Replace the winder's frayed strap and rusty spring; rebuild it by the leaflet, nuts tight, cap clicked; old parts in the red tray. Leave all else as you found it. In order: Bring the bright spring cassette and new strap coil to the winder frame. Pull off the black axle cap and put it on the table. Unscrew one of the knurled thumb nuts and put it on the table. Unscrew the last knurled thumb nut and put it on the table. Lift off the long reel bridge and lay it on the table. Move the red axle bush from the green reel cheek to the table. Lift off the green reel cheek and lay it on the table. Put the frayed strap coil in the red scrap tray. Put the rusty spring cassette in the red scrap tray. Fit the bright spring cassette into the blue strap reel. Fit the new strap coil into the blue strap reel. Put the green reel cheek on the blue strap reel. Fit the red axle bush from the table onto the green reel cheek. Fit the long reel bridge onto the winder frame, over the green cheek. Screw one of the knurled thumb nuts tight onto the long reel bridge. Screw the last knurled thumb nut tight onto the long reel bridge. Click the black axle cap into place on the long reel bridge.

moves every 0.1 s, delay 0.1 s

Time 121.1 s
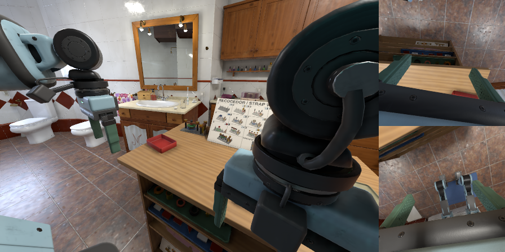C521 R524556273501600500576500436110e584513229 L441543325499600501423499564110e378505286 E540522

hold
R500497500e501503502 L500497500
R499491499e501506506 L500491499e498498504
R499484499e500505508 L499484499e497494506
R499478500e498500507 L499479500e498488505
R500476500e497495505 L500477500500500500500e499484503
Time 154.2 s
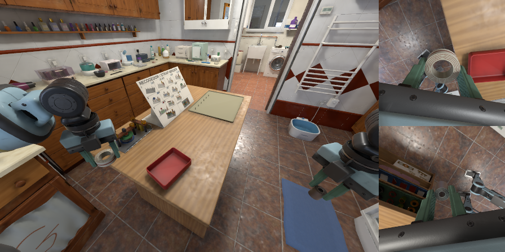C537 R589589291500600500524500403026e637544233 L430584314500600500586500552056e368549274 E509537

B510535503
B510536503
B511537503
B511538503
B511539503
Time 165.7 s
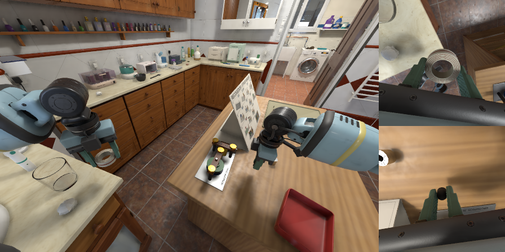C537 R569610326500600500454500411018e614552266 L431584314500600500586500552056e368549274 E509537

R542517495500521500500
R531518496500515500500
R519518498500509500500
R509515499
R502511500e501502498
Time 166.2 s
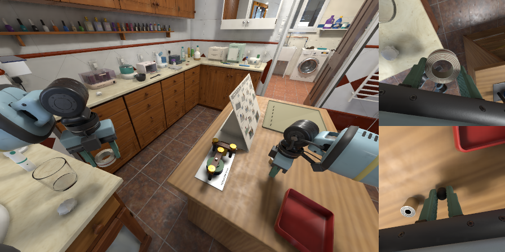C537 R587620323500600500431500428018e623557257 L431584314500600500586500552056e368549274 E509537

R500506500e500499500
hold
R499502500500500500500
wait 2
R500501500500500500513
R500500500
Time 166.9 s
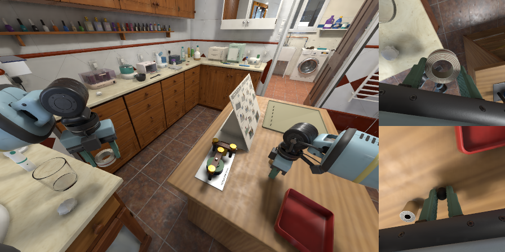C537 R587621323500600500431500428018e623556257 L431584314500600500586500552056e368549274 E509537

hold
R499497500
R499488500
R499478500500501500500
R495475500500504500500
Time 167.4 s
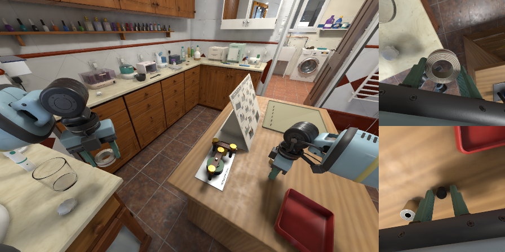C537 R586619323501600500431501428031e623556257 L431584314500600500586500552056e368549274 E509537

R489477499500509500512
R481483499500520500500
R473489498499530500500
R468491498499535500500
R466492498500537500500e488495513
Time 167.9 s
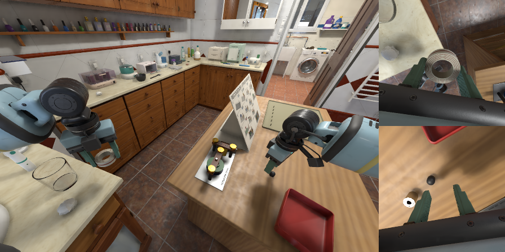C537 R578608323501600500413501451043e621552260 L431584314500600500586500552056e368549274 E509537

R466492497500538500500
R466492497500538501500
R466492498500537501500
R466492498499537500500
R466492498499537500500
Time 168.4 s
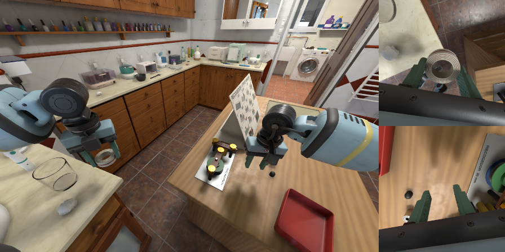C537 R558603322500600500404500527043e611551269 L431584314500600500586500552056e368549274 E509537

R466493498500537500500
R466493497500537500500
R466493497500538500500e479494514
R466494498500538500500
R465495498500537500500
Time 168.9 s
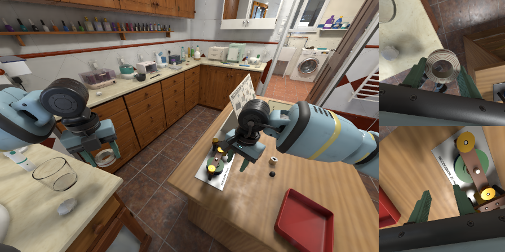C537 R541600320500600500439500579043e602549276 L431584314500600500586500552056e368549274 E509537

R466496497500537500500
R468496497500535500500
R474497498500528500500
R481498499500520500500
R491499500500511500500
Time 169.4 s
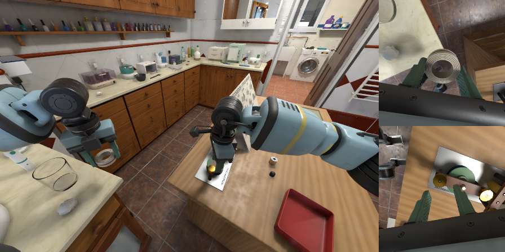C537 R523598319501600501500499600043e589548282 L431584314500600500586500552056e368549274 E509537

R498500500
hold
hold
R499508500
R499516500500500501500
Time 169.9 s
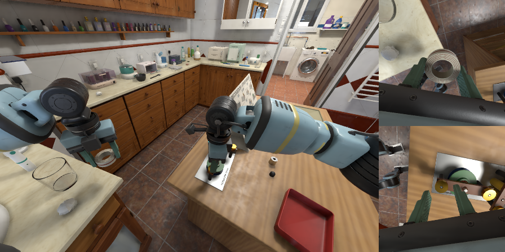C537 R521598319501600501510499600043e587548283 L431584314500600500586500552056e368549274 E509537

R500518499
R501514499
R500507500
hold
R500501500
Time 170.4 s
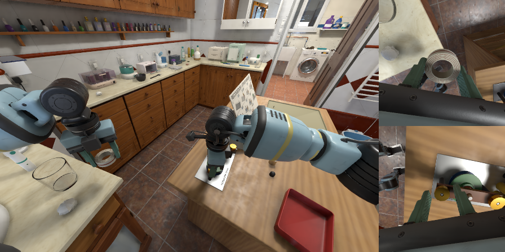C537 R520604319500600501510499600043e588552282 L431584314500600500586500552056e368549274 E509537

R500501500500500500478
hold
hold
hold
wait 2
R500499500500482500490
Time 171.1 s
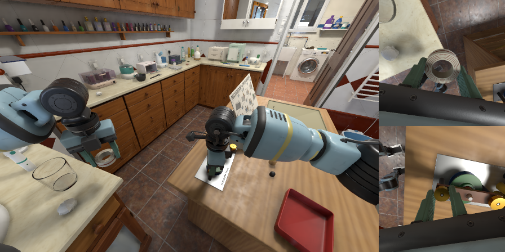C537 R520605319500600501510499600027e588552282 L431584314500600500586500552056e368549274 E509537

R500499500500463500500
R500499500500452500500
R500499500500447500500
R500499500500445500500e501494500
R500499500500444500500
